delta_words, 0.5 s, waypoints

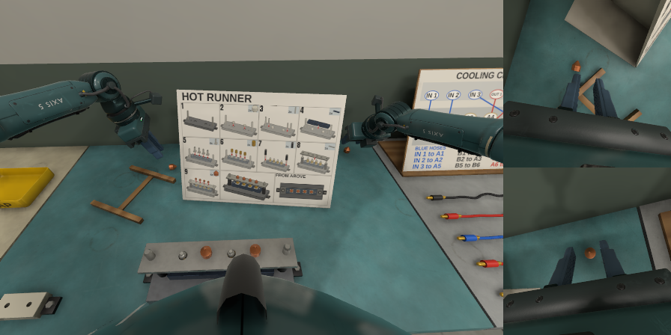R 343 453 577, -2 81 59, 100 0 4, 39. L -272 405 466, 29 96 7, 25 0 -97, 22. Base. Camera 506, 0 71 70, 100 0 0

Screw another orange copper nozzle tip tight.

R right 0 L right 9 down 50 away 25 tipaway 1 cw 1 tipright 5 open 17 B500500500
